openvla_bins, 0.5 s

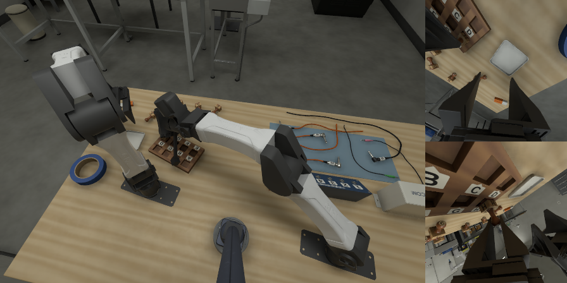R -188 -36 717, -58 -14 80, -80 25 -54, 16. L -312 -63 680, 20 40 89, -95 29 8, 60. Camera 1453, 0 -56 -83

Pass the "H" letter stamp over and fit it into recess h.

130 129 128 128 128 128 43 128 128 128 128 128 128 205
